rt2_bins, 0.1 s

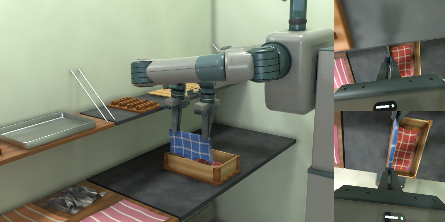R 416 86 215, 5 0 -100, -1 -100 0, 9. L 588 86 216, 11 0 -99, -1 -100 0, 9. Base. Camera -551 1476 816, 63 -73 -27, -77 -64 -4

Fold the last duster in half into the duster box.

0 128 135 126 128 128 128 246 128 135 126 128 128 128 247 128 128 128
